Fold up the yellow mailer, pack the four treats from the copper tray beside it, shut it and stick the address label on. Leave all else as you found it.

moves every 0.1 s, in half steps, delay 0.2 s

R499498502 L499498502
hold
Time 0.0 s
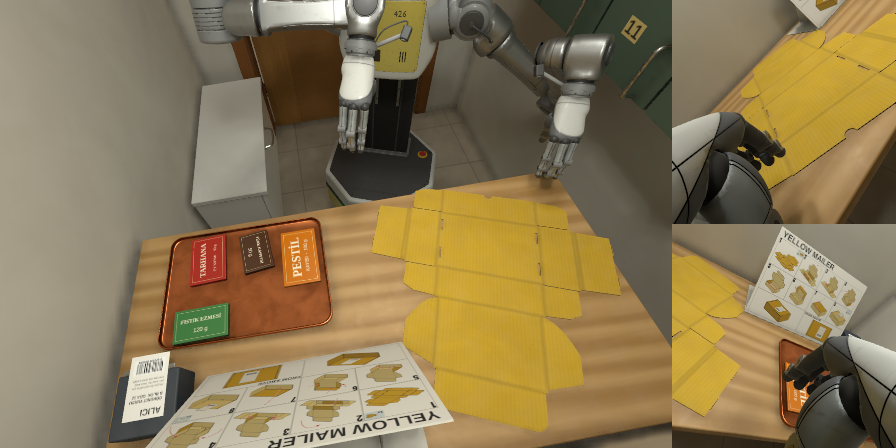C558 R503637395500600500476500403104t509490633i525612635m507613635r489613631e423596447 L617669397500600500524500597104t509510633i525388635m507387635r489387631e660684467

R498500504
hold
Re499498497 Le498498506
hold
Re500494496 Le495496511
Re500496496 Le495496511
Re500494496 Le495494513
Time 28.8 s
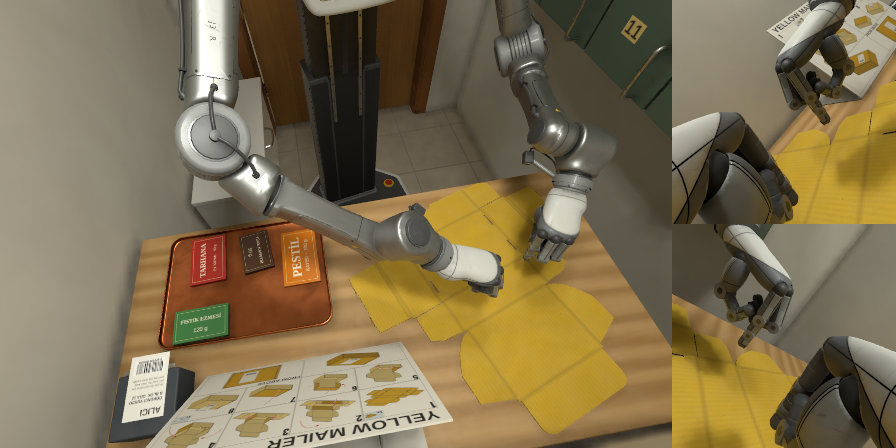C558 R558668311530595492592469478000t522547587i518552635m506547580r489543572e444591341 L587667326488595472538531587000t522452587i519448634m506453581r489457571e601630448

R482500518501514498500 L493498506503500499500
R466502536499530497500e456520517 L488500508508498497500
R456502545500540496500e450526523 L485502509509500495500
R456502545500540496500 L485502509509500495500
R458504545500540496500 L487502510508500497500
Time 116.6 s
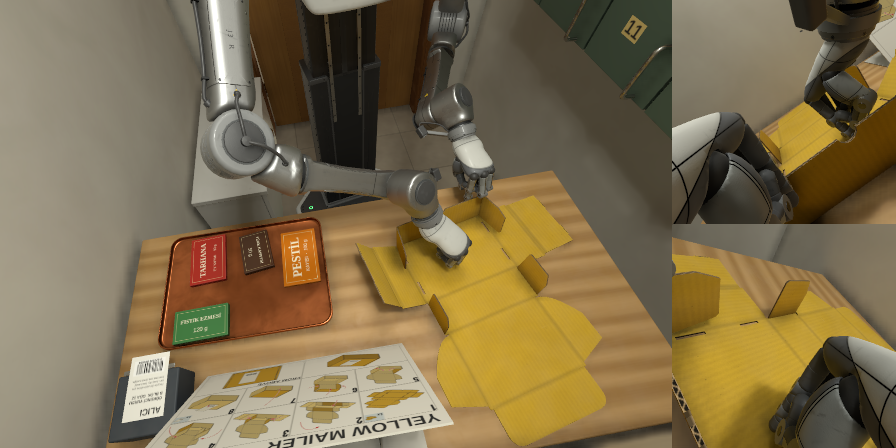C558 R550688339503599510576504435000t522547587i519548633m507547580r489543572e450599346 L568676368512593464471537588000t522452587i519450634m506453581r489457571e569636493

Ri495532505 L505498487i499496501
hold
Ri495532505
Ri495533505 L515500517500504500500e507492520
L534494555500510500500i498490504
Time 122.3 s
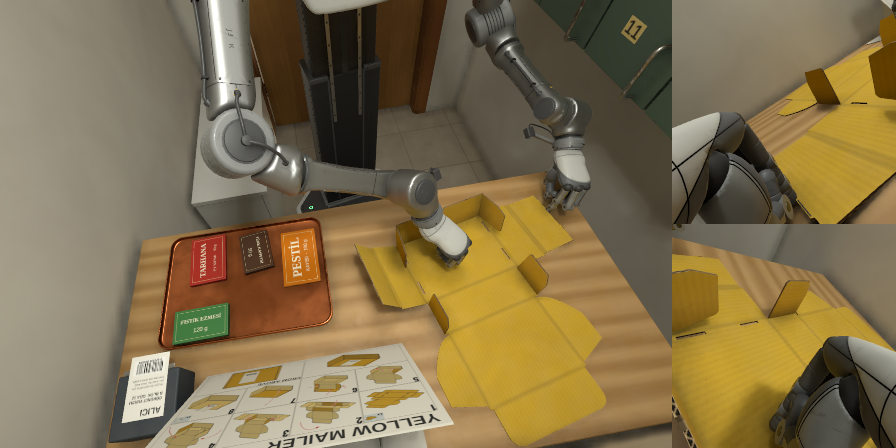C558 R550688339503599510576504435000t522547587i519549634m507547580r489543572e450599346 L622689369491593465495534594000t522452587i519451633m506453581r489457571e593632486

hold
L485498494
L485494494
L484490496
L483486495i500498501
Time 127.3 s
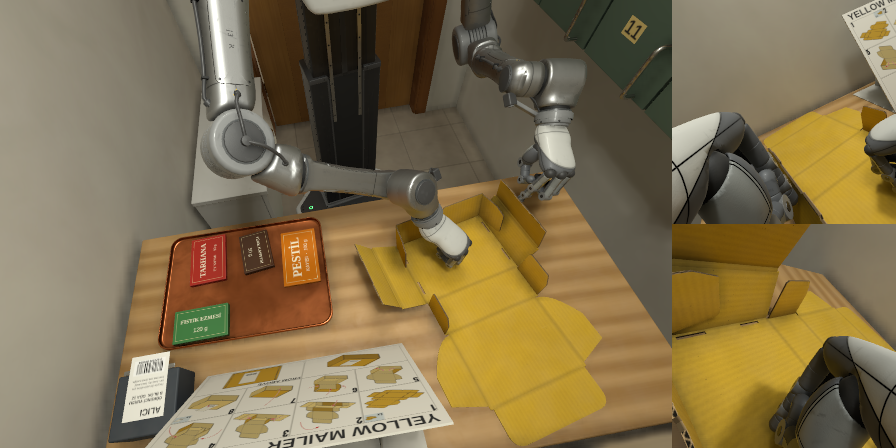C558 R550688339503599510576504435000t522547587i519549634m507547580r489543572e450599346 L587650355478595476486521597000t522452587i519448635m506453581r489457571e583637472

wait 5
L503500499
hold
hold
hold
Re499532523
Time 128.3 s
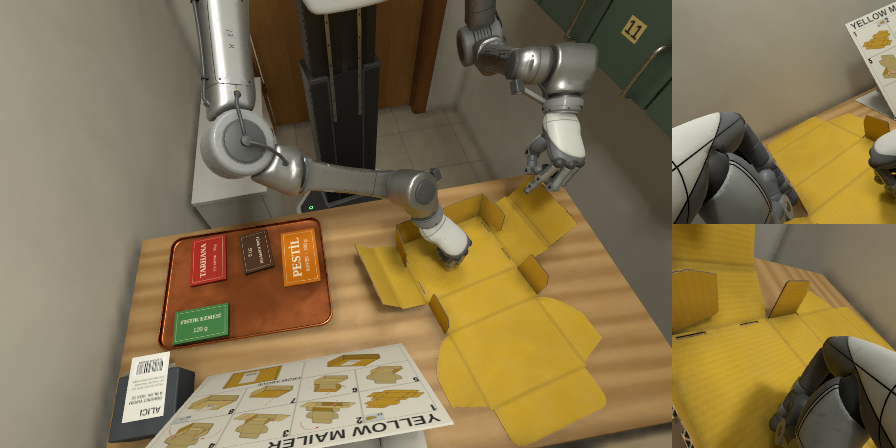C558 R550688339503599510576504435000t522547587i519549634m507547580r489543572e450599346 L588647355478595477486520597000t522452587i519448635m506453581r489457571e585637471

Re485558546
R496532505e481578568
Re483582579
Re491582585
R497532503e498580590
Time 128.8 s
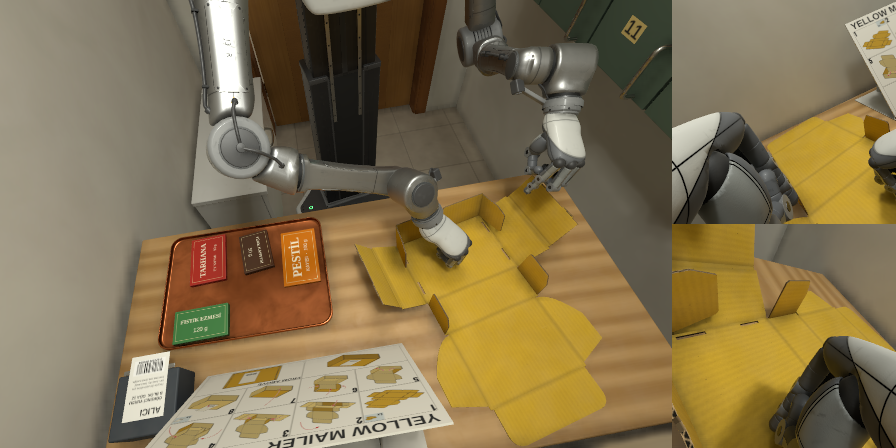C558 R550688339503599510576504435000t522547587i519550634m507547580r489543572e446610356 L588647355478595477486520597000t522452587i519448635m506453581r489457571e585637471

Re506576596
Re515570599
Re523562602
Re527550591
hold
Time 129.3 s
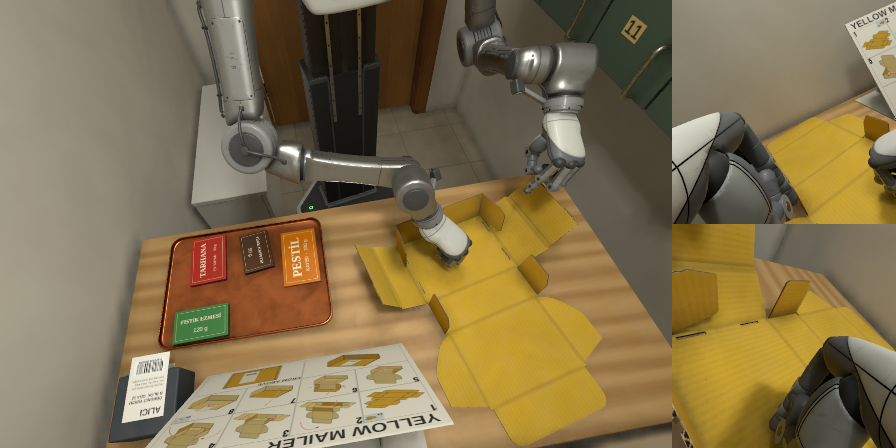C558 R550688339503599510576504435000t522547587i519549634m507547580r489543572e446627377 L588647355478595477486520597000t522452587i519448635m506453581r489457571e585637470

hold
hold
hold
Lt499499510i499490503
Lt495508532i497469505
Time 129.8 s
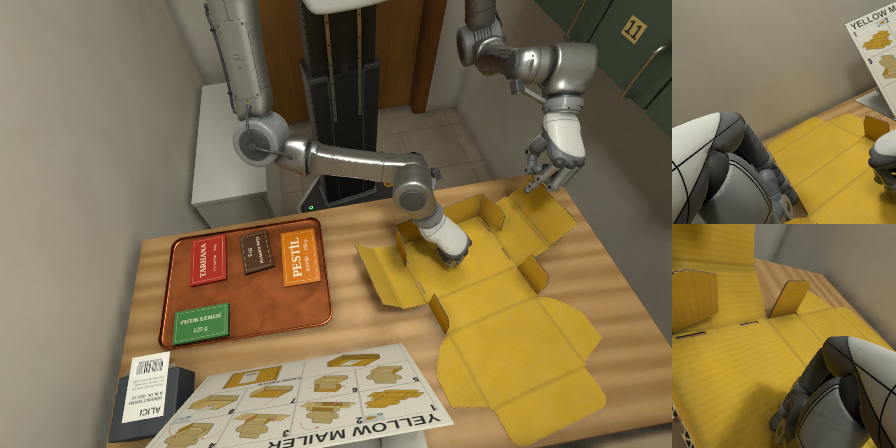C558 R550688340503599510576504435000t522547587i519549634m507547580r489543572e448630383 L588647355478595477486520597000t522452587i519448635m506453581r489457571e585637470

Lt490534545i497453502
Lt488552536i499454498
Lt491546516i500470496
Lt496528500i501485496
Lt498512497
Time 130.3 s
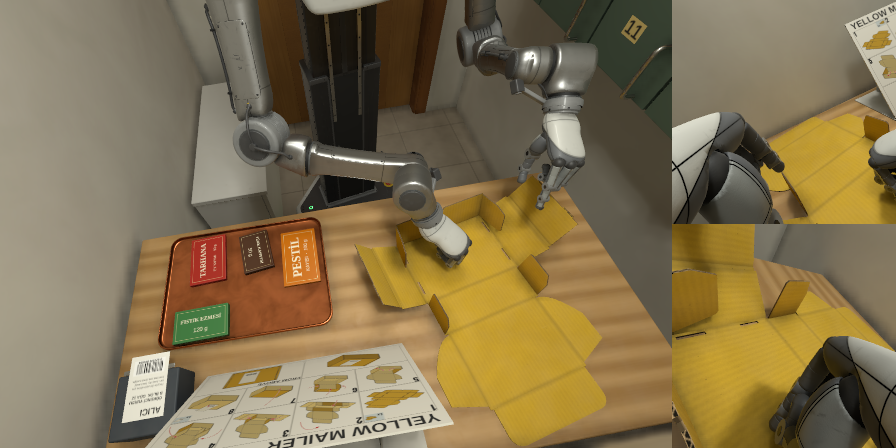C558 R550688340503599510576504435000t522547587i519550634m507547580r489543572e448630383 L588647355478595477486520597059t510499635i516393636m506453581r489457571e585637471

hold
L502502494501504498500t501498500i500499500
L507502477505514493500t501492501i499502500
L510502459510526491500t502489501i500506500
L513502451513532490500t502489501i500509500
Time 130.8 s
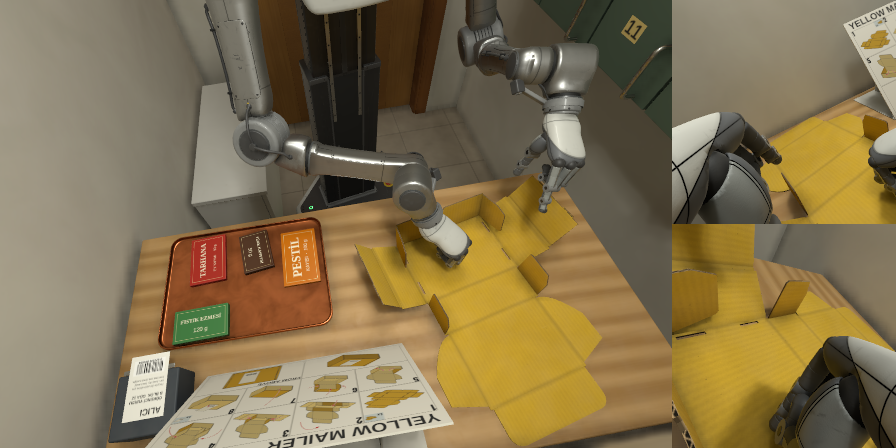C558 R550688340503599510576504435000t522547587i519550634m507547580r489543572e448630383 L588647353479596479490519598067t509506633i516393636m506453581r489457571e588636468

L513502451513534490500t502490500i500510499
L513500453513534490500t502489500i500509499
L511500453513534490500t502490500i500510500
L511500453512534492500t502490500i500510500
L511500453510534491500t502490500i500511500
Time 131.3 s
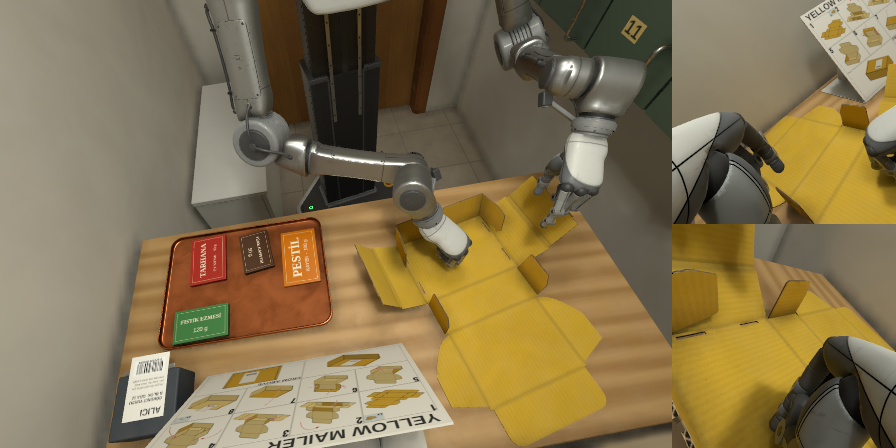C558 R550688340503599510576504435000t522547587i519550634m507547580r489543572e448630383 L591648342485599496521507597042t512489634i516408635m506453581r489457571e607627450

L511500453511534489500t502491500i500511500
L513502453511532489500t501492500i500511500
L510502454513532490500t501493500i500505500
L510504454513534490500t501493500i500505500
L511506453511534489500t500499499i500506499m500500499
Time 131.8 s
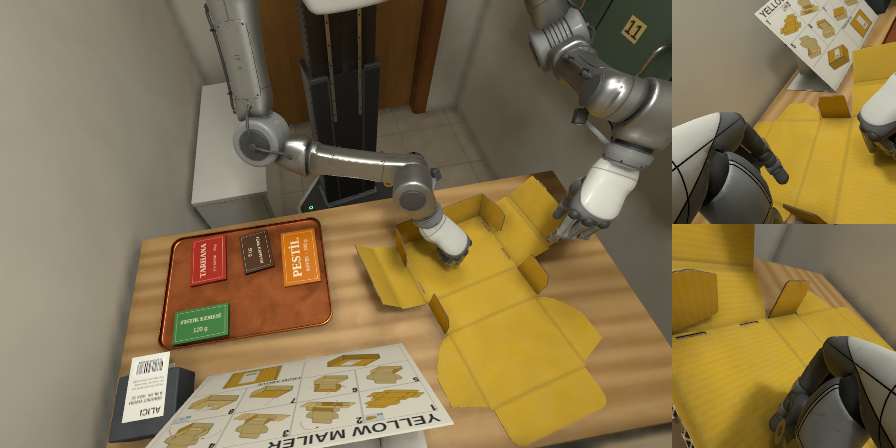C558 R550688340503599510576504435000t522547587i519549634m507547580r489543572e448630383 L594648330495599510550494586021t514476634i517424635m506453581r489457571e616615430

L510512454511532489500t501488497i502518496m500500497r500500498
L507520456511532489500t500499500i499502500m500499500r501500500
L509532458510530491500t500495500i500503500m500499500
L506560470507522494500t500487497i501510497m500500498r500499498
L503582482504512495500t499502501i499496501m500500501r500500501
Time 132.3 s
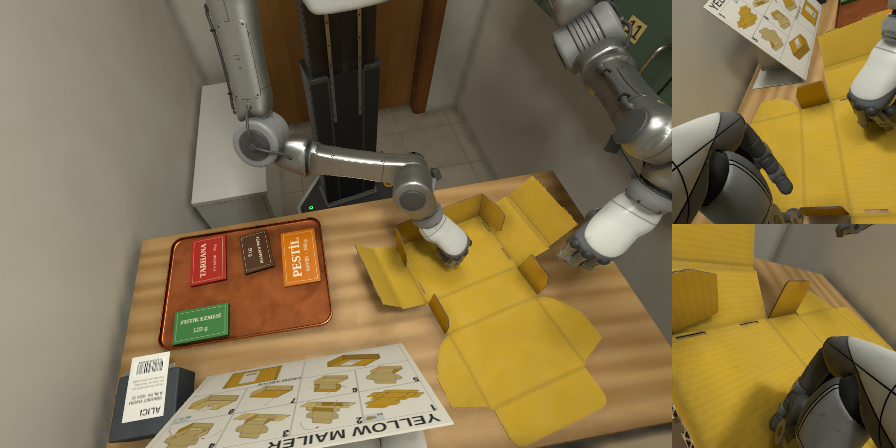C558 R550688340503599510576504435000t522547587i519549634m507547580r489543572e448630383 L597653319509598520572480566011t515469633i517432635m506453579r490457571e615603409

L499582493
L499568497
L500560500
L502554501
L500544500
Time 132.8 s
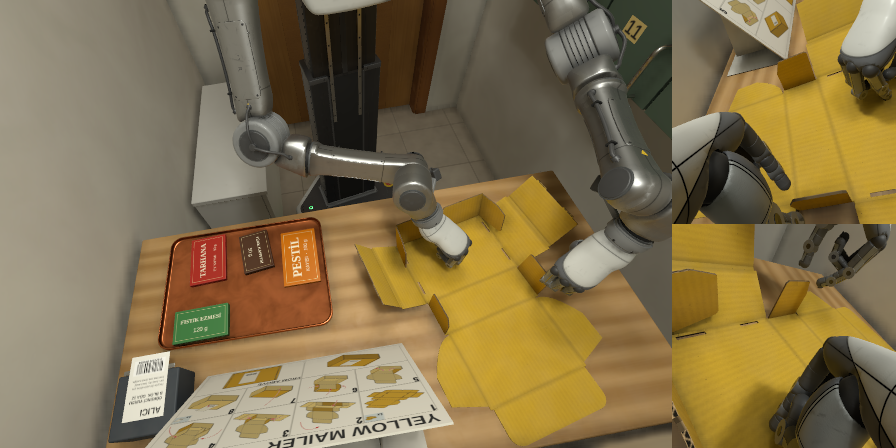C558 R550688340503599510576504435000t522547587i519550634m507547580r489543572e448630383 L597671317512597522575477562014t515471634i516428636m507453580r490457572e607604404

L500532500
L500516500
hold
hold
hold
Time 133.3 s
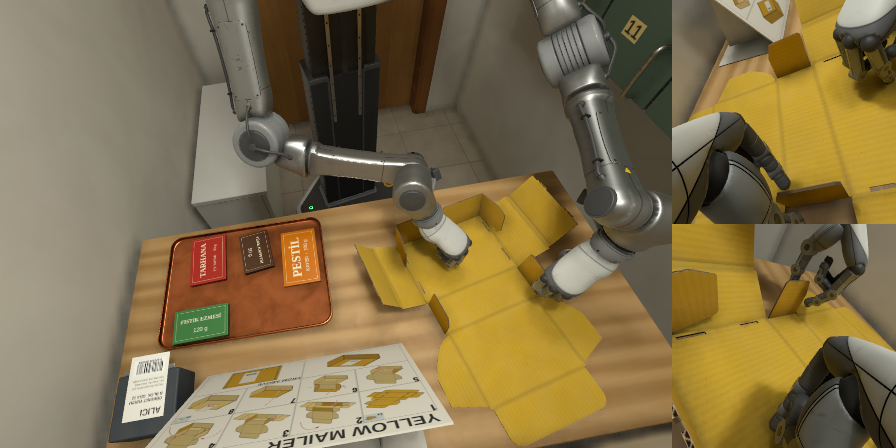C558 R550688340503599510576504435000t522547587i519550634m507547580r489543572e448630383 L597678317512597521575477562014t515471634i516428636m507453580r490457572e605605403

Lt500497500i500503500
Lt501494500i501506500
hold
Lt501495500i501506500
Lt501496500i500506500
Lt501496500i500506500
Lt501496500i501506500
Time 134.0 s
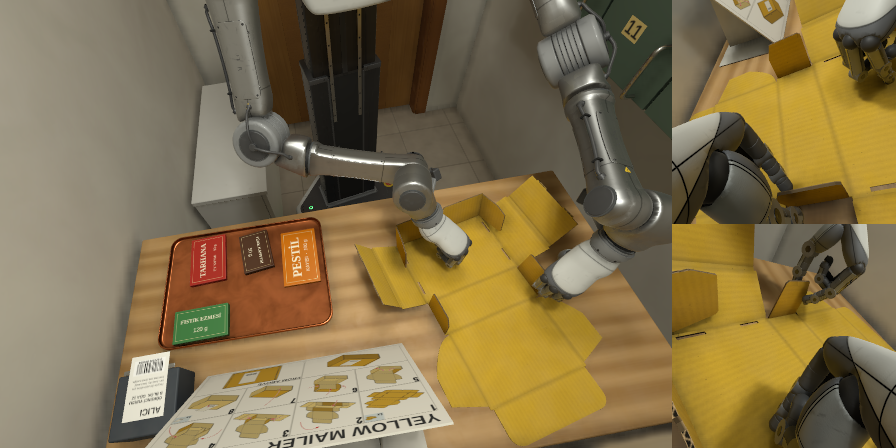C558 R550688340503599510576504435000t522547587i519550634m507547580r489543572e448630383 L597678317512597521575477562004t516464634i517435636m506453580r490457572e605605403

Lt501496500i501506500
Lt501496500i501505499
Lt500499500i500503499
Lt501486495i502515494m500500498r500500498
Lt503473488i505527487m500500496r500500497
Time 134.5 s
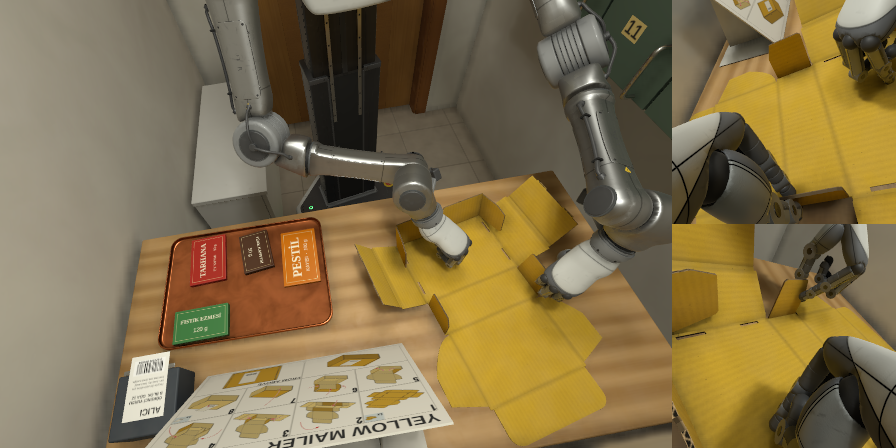C558 R550688340503599510576504435000t522547587i519550634m507547580r489543572e448630383 L597678317512597521575477562000t517460635i518442636m506453580r490457572e605605403

Lt504466483i507534481r500500497
Lt504468484m500500497r500500497
Lt504468484i507534481m500500497r500500497
L504502500500500500500t504468484m500500497r500500497
Lt504468484m500500497r500500497
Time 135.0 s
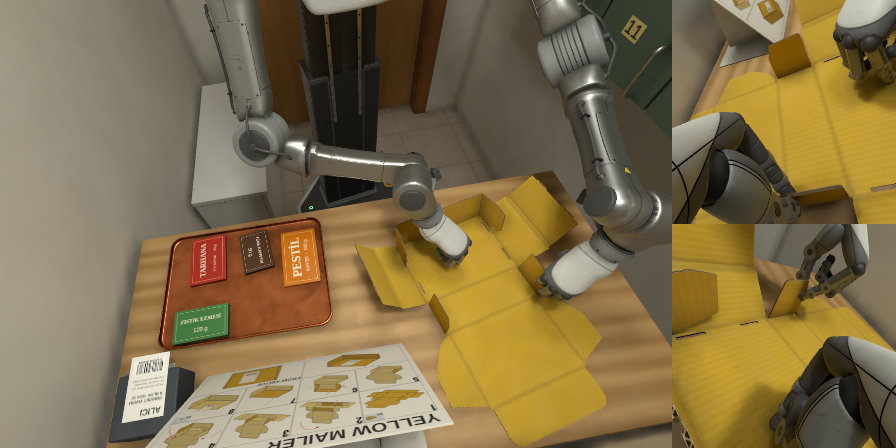C558 R550688340504599510576504435000t522547587i519550634m507547580r489543572e448630383 L597678317512597521575478562000t517458634i518444635m506453575r490457567e605605403

Lt504468484m500500497r500500497
L502500501t504468484m500500497r500499497
L500496504499500497500t504468484m500500497r500499497
L501492509497500497500t504468484m500500497
Ri495535505 L498486516495500496500t504468484m500499497r499499498
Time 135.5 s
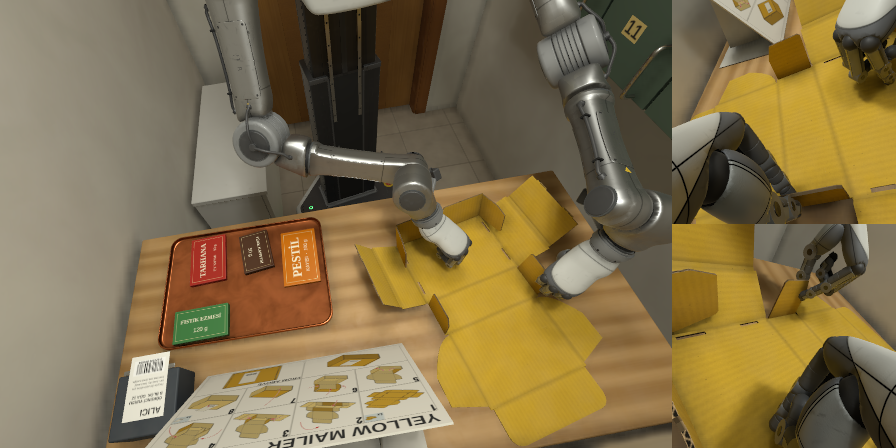C558 R550688339504599510576504435000t522547587i519549634m507547580r489543572e448630383 L596678317512597520575478562000t517458634i518444635m507453571r490456563e605606404

L493482523492500492500t504468484
L492482531491500490500t504468484r499498499
L487482536491500490500t504468484
L486484540491498490500t503468484
L483486543489498489500t503468484
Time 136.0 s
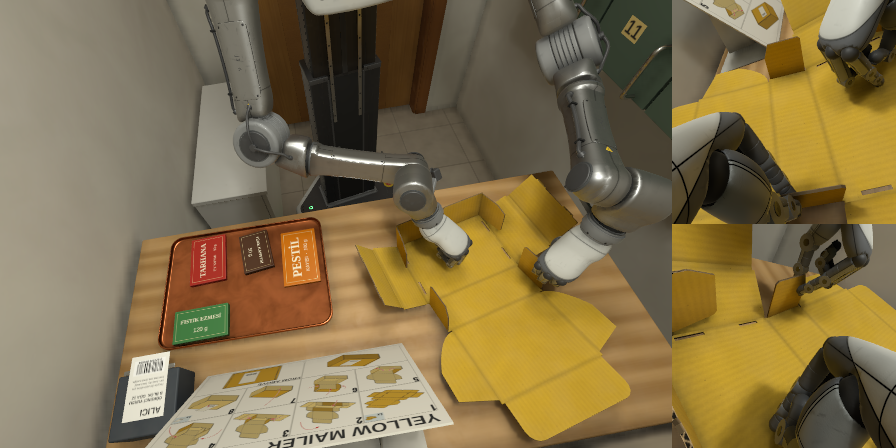C558 R551688340504599510576504435000t522547587i519549634m507547580r489543572e448630383 L595674323518597513574478564000t517458634i518444636m507452568r489454560e610612416

L484492545489500489500t503468483
L483500547491500490500t503467483
L483506547491500490500t503467483
L484512545491500490500t503468484
L485518541491500490500t503467483
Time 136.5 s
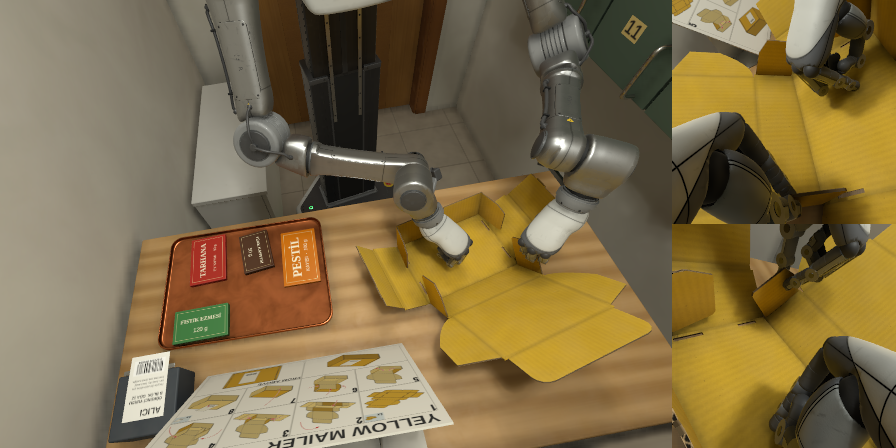C558 R551688340504599510576504435000t522547587i519550634m507547580r489543572e448630383 L591672333527596502572478566000t517458634i518444635m507452568r489453560e612618431

Ri494534505 L486522540493500491500t503467483
L488526534493498491500t504467483
L491528527494498493500t504467483
L494526519498500495500t504467484i507532482
Ri494534504 L498522514500500496500t504467483
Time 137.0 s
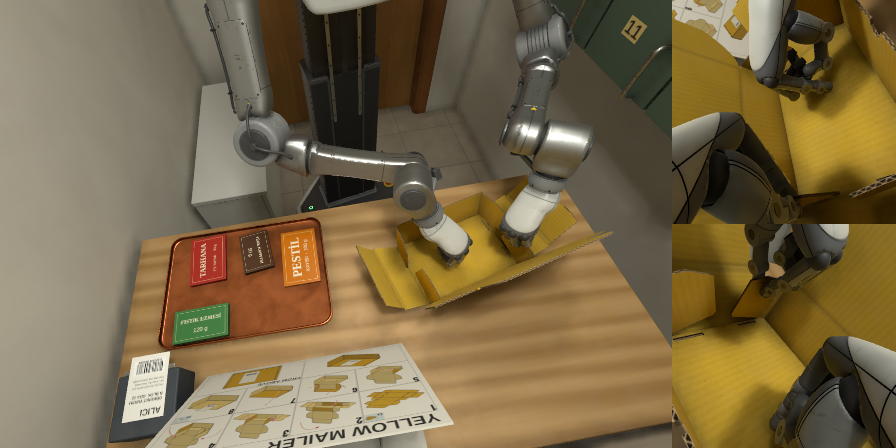C558 R551688340504599510576504435000t522547587i519551634m507547580r489543572e448630383 L587675341535594493570480568000t517459634i518445635m507452568r489453560e610623443

L501516507t504466483
Ri495532504 Lt504466483
Ri495531504 Lt504466483
Ri495530504 Lt504466483
R492524499498502504500i495529504 Lt504466483
R488490497496508505500 Lt504466483
